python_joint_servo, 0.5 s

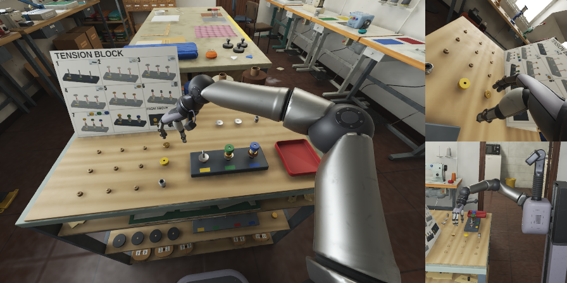R joints 115 25 72 85 -54 -49 -15, 523 70 86, -6 4 -100, 41 91 1, 58, tips 13 3 106, 19 72 105, 5 75 105, -8 34 55. Torso joints 619. Base. Head -7 47. Camera 131 -11 471, 68 -8 -73, -12 -99 0
arm.servo_j([2.000, 0.441, 1.250, 1.478, -0.945, -0.859, -0.265])
arm.gripper.move(0.058)
arm.move_thumb(0.013, 0.003, 0.106)
arm.move_index(0.019, 0.072, 0.105)
arm.move_middle(0.005, 0.075, 0.105)
arm.move_ring(-0.008, 0.034, 0.055)
torso.move(0.619)
base.move(0.000, 0.000, 0.000)
head.move(-0.119, 0.819)

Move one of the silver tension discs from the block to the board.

arm.servo_j([2.186, 0.779, 1.196, 1.867, -0.997, -0.879, -0.204])
arm.gripper.move(0.044)
arm.move_thumb(0.013, 0.009, 0.105)
arm.move_index(0.019, 0.063, 0.105)
arm.move_middle(0.005, 0.063, 0.104)
arm.move_ring(-0.008, 0.034, 0.054)
